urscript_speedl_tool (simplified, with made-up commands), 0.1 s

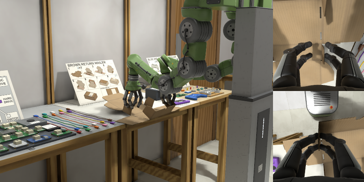R 199 445 2001, 12 98 -17, -70 -4 -72, 0, tips 18 -4 146, 18 8 146, -18 8 145, -18 -4 145. L -19 439 1911, -2 100 3, -66 1 -75, 35, tips 18 25 146, 18 -25 147, -18 -26 146, -18 25 146. Base. Camera 500, 0 18 98, 100 0 0

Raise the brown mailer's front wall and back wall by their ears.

right: speedl(in_tool([0.004, -0.001, -0.001, 0.00, 0.00, 0.00]), a=5)
right: rq_move(254)
right: set_thumb([0.000, 0.000, 0.000])
right: set_index([0.000, 0.000, 0.000])
right: set_middle([0.000, 0.000, 0.000])
right: set_ring([0.000, 0.000, 0.000])
left: speedl(in_tool([0.001, 0.008, -0.005, 0.00, 0.00, 0.00]), a=5)
left: rq_move(185)
left: set_thumb([0.000, 0.000, 0.000])
left: set_index([0.000, 0.000, 0.000])
left: set_middle([0.000, 0.000, 0.000])
left: set_ring([0.000, 0.000, 0.000])
set_base([0.000, 0.000, 0.00])
